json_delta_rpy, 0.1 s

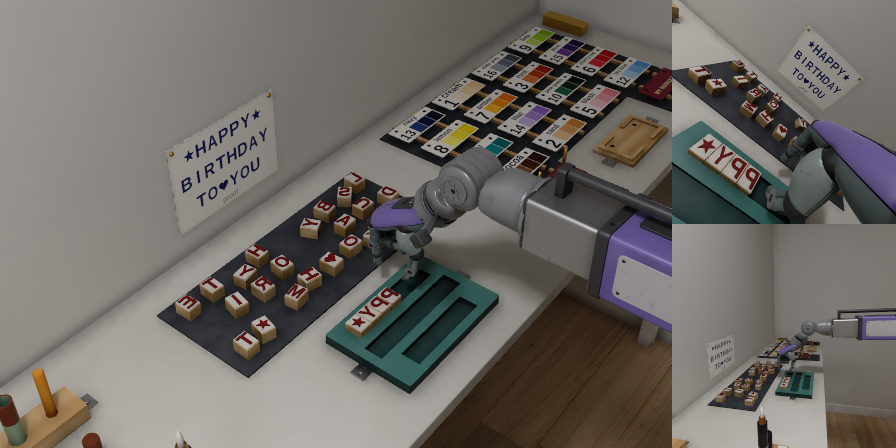R 716 80 861, 0 0 -100, 99 14 0, 18, tips 15 21 122, 15 73 123, 6 36 84, -9 31 76, -18 31 69. Base. Camera 38 776 1743, 58 -51 -64, -67 -74 -2

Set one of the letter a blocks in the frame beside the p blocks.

{"arm": {"position": {"x": 13.7, "y": -19.8, "z": -0.3}, "ring": {"ring_x": 0.2, "ring_y": 0.0, "ring_z": 1.1}, "little": {"little_x": -0.8, "little_y": 0.6, "little_z": 1.1}}}
